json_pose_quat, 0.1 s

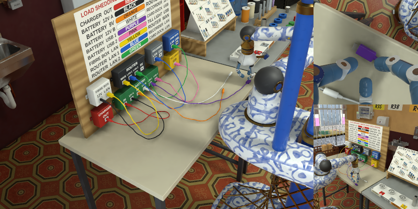R 271 -310 49, 0 -16 -99, 7 98 -16, 25, tips 0 -20 147, 18 11 147, -18 10 147. Base. Camera -273 1089 975, 52 -61 -60, -80 -60 -8
{"arm": {"position": [0.271, -0.310, 0.049], "rotation": [0.002, 0.034, 0.996, -0.081], "gripper": 0.025, "thumb": [0.000, -0.020, 0.147], "index": [0.018, 0.011, 0.147], "middle": [-0.018, 0.010, 0.147]}, "base": [0.000, 0.000, 0.000]}

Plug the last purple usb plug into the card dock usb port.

{"arm": {"position": [0.269, -0.309, 0.044], "rotation": [0.002, 0.032, 0.996, -0.081]}}
